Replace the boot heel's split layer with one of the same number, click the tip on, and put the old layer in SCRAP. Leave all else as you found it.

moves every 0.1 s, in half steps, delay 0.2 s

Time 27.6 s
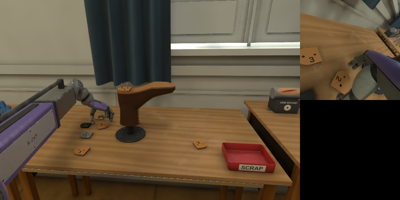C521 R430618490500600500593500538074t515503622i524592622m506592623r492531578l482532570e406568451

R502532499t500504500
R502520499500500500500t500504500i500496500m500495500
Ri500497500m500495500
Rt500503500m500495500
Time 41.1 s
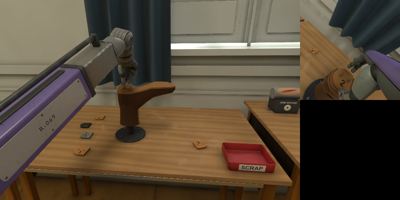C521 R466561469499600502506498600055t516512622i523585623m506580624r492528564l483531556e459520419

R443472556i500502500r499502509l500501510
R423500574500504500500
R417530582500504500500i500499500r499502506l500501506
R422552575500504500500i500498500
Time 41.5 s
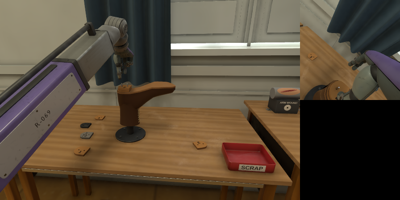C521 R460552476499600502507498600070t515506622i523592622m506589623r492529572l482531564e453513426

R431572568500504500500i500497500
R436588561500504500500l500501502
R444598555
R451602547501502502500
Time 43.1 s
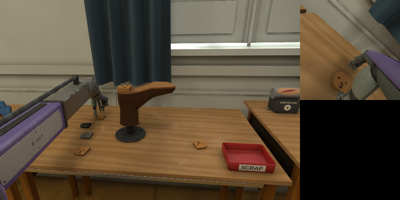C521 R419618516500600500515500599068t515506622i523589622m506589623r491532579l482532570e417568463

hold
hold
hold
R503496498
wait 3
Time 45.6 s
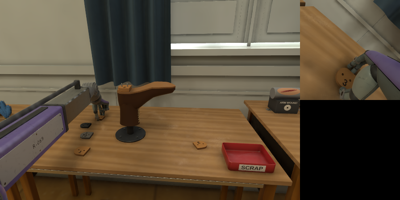C521 R420625516500600500516500599048t516517621i523583623m506576623r492531576l482531568e417573463

Ri500498500m500490498r500499496l501499496
R499492498t499511498r500499496l500499496
R500480497m500489498r500499496
R503458495
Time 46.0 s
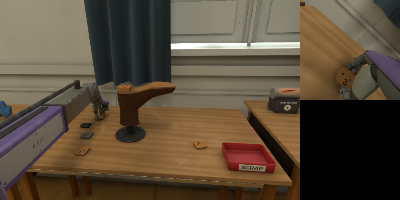C521 R420625516500600500516500599046t516517622i523580623m506576623r492530572l484530562e417573463

R510432490i500499500r500499496l500501498
R517406483500498500500
R527386473500496500500r500500496
R532376467
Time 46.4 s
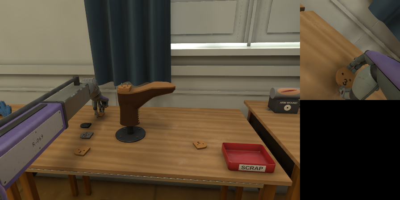C521 R421617515500600500516500599045t516518622i523580623m506577623r492529569l483530559e418567462

R535374464500496500500
R535374464500496500500r500500497l501500499
R537376463500496500500
R540380458500496500500
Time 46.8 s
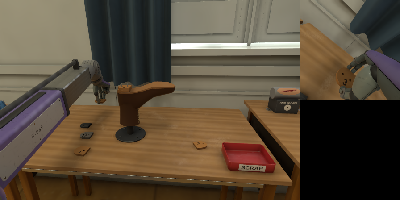C521 R426593510500600500514500599045t516518622i523579623m506576623r492529566l483531558e423546457

R547386450500496500500
R559398440498496501500
R569412429498496501500
R579430419500494500500
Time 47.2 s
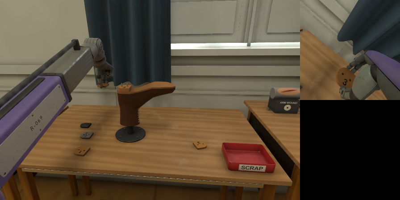C521 R434569501500600500511500599045t516518622i523579623m506576623r492528564l484531556e431526449

R585450411
R590472408498496501500
R592490406498496501500
R576510422
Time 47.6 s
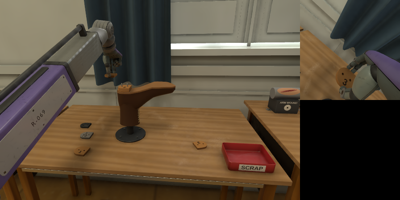C521 R450554486500600500508500600045t516518622i523579623m506576623r492528564l484531556e445514435

R550526447
R527528473
hold
hold
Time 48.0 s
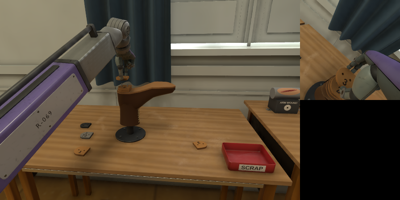C521 R465555470499600500506500600045t516518622i523579623m506576623r492528564l484531556e457515421

hold
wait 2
R499500498
hold
hold
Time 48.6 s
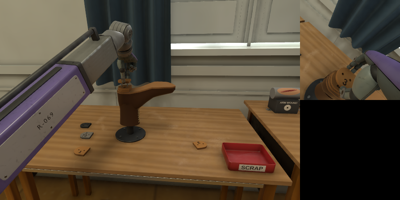C521 R466557469499600500506500600045t516518622i523579623m506576623r492528564l484531556e458517420

hold
R502500499502500499500t500513498m500490498l500500501
R502502499504500499500
R502504499504500499500
R500506497
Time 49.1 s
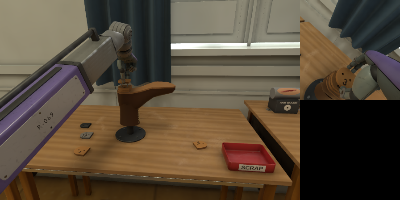C521 R466558469500600500506500600045t516518622i523579623m506577623r492528564l483531556e458517420

R500508497
R500508497
R502508499
R500508500
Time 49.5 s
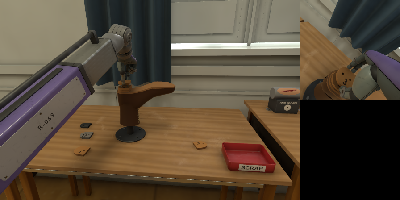C521 R466559469500600502506498600045t516518622i523580623m506577624r492528564l483531556e458519419

R499508498
R499510498
R502510499
R502508499
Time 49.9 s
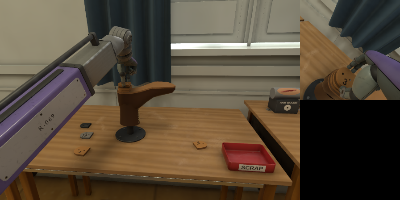C521 R466561469500600502506498600045t516518622i523580623m506577624r492528564l483531556e458520419

R502506499
hold
hold
Rt500509498m500492498
R499504498t500503499m500497499r500500499
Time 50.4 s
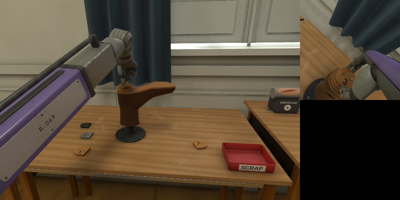C521 R466563469500600502506498600045t516518622i523580623m506577624r492528564l483531556e458522419

Rt500499500i500501500m500501500r500500501
R502500499r499500500
R502492499t500499500i500502500m500501500r500500499
R500480497t500499500m500501500r500500499
R499470498t500497500i500504500m500503500
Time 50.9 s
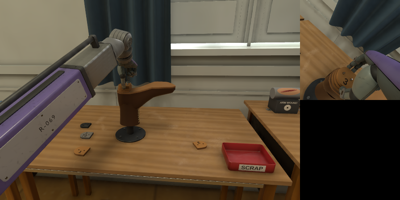C521 R466563469500600502506498600048t516517622i523581623m506579624r492528565l483531557e458522419

R497462500t500493501i500507500m500508500r500500503l500500503
R479454506t499492500i500507499m500508499l500500505
R457454517r499502509l499501510
R426474529500502500500i500501500l500500506
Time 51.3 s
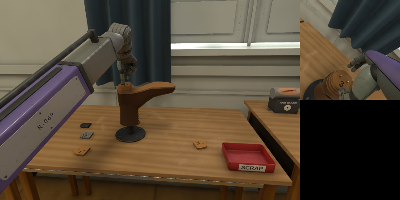C521 R465557469500600502506498600058t516512622i523586623m506584624r492528566l483531558e458518419

R402500537i500499500r499501505
R392530541500502500500i500498500r500501503l500500505
R396552540r500501503
R408572535500502500500
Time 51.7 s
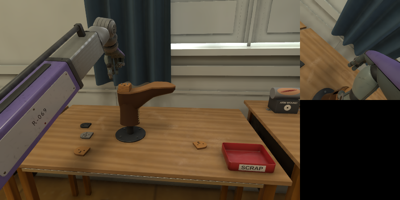C521 R449554476500600502507498600065t515508622i523588623m506588623r491530574l482531565e446513424

R418586532r500501502l500501502
R429596526
R435602524l500501501
R441604522500502500500l500501502
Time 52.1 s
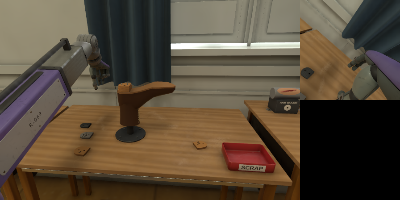C521 R431569483501600501508499600064t515508622i523587623m506588623r491531578l482531569e429525431

R443608522
R445608521
R445608521500502503500
R445606521
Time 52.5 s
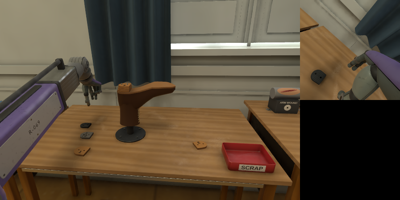C521 R418592488501600501509499600064t515508622i523587623m506588623r492532578l482532571e418543435

R448600518
R458578515
R472554510
R485526504
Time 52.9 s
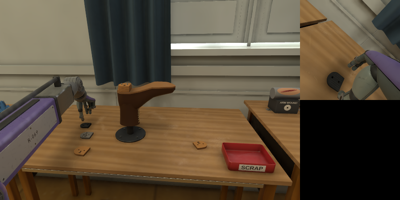C521 R407613493500600500510500599064t515508622i523587623m506588623r492532578l482532571e409562439

hold
R502498499
hold
hold
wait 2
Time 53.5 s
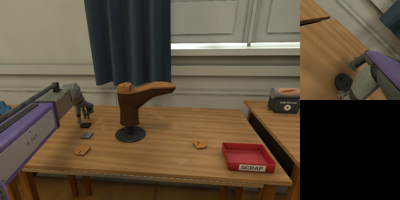C521 R404619494500600500510500599064t515508622i523587623m506588623r492532578l482532571e405568440

R503496498
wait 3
R505514496499504498500t500502500i500496500m500496500
R509530495499506498500t500504500i500494500m500495500
R506532495m500495500
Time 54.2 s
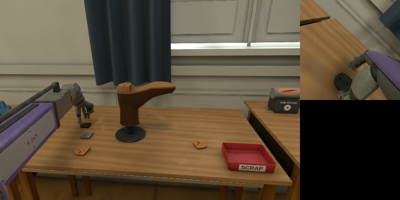C521 R404618494500600500510500599064t515508622i523587623m506588623r492532578l482532571e406568440

R503520498t500503500i500495500m500495500
R502510499t500502500i500495500m500495500
R502502499t500502500i500495500m500495500
Rt500503500i500495500m500495500
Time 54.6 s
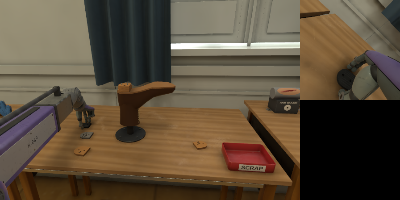C521 R405624493500600500513500599055t515512622i523581623m506582623r492532578l482532571e405573440

Rt500504500i500495500m500495500
Rt500504500i500495500m500495500
Rt500505500i500495500m500495500
Ri500495500m500495500
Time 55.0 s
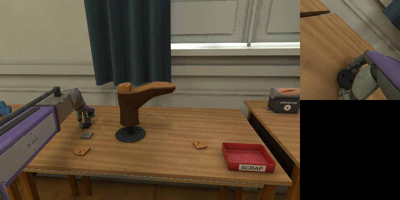C521 R405625493500600500513500599047t515514622i523575623m506576623r492532578l482532571e405573440

Rt499500500i500501500m500498500
Rt500506499i500498499r500500499l501500499
R502498499t500512498i500495499m500497499r500499496l501500497
Rt501516497i499492499m500495498l502499496
Rm500494498r500499496l502499496
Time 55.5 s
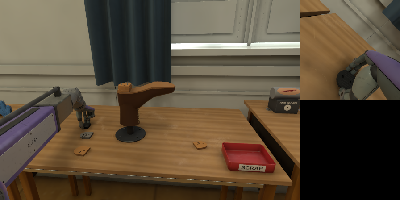C521 R405624493500600500513500599044t515514622i524573623m506573623r492532578l482532571e405573440

Ri499492499m500493498r500499496l502499496
Rr500499496l501499496
Rr500499496l501499496
R502492499r500499496l501499496
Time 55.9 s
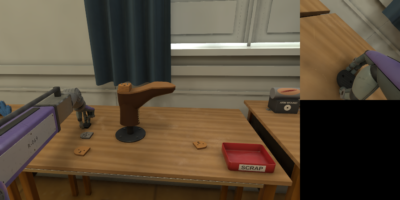C521 R405625493500600500513500599041t515516622i523572623m506573623r492531574l483531566e405573440

R500482497r500499496l501500497
R505460496r500499496l500500497
R511434494r500499496
R521408491
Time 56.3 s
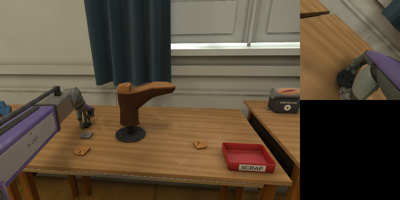C521 R405623493500600500513500599041t515516622i524572623m506573623r492529570l484530561e405572440

R533388487500502500500r500500496l500501499
R540378483
R543376481
R545374482r500500497l501501500
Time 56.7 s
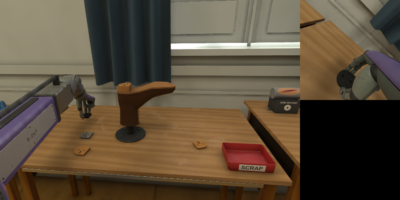C521 R409606492500600500513500599041t515516622i524572623m506573623r492528567l483530558e409558439

R545378482
R552380479
R563384473
R575396468
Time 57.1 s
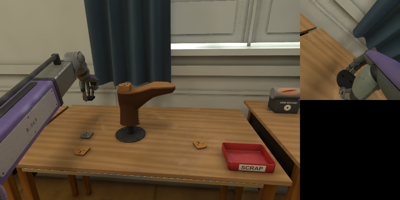C521 R418581488500600500514500599041t515516622i524572623m506573623r492529565l483531557e416537436

R589412464
R601432460
R610452455
R616472453
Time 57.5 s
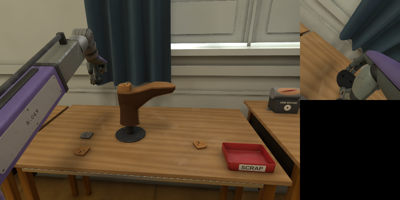C521 R433559482500600500513500599041t515516622i524572623m506573623r492529564l483531557e428518431

R619488454
R600506461
R567524472499502498500
R532528485
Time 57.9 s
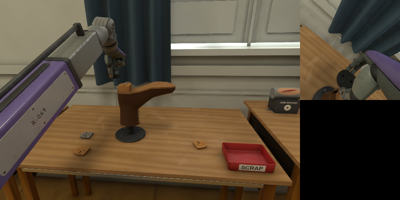C521 R456553474500600500513500599041t515516622i524572623m506573623r492529564l483531557e448513424

R512514493
hold
hold
hold
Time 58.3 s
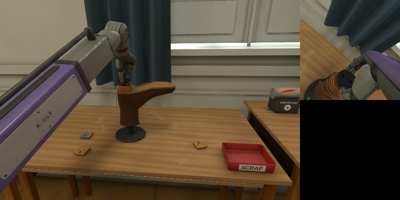C521 R465557470501600500514500599041t515516622i524572623m506573623r492529564l483531557e455516421

hold
R500500500
R497500500
hold
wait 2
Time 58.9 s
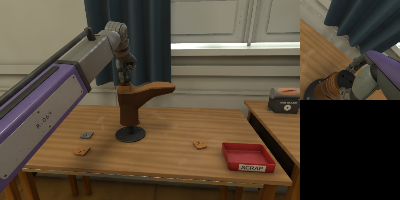C521 R465557470501600500514500599041t515516622i524572623m506573623r492529564l483531557e455517421

R502500499t502516497i499490499m500492498l500500501
R502502499503500498500t503522495i499487498m500489497
R503504498506500495500t503523495m500488497
R502506496t502525494i498486497m499487496
R502508499
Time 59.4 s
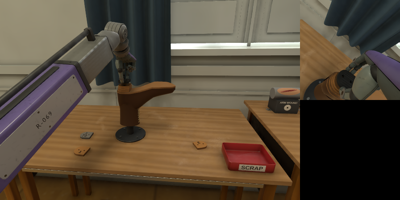C521 R465557470501600500514500599041t516516622i524572623m506572623r492529564l483531557e455517421

R500510500
R502512499
hold
hold
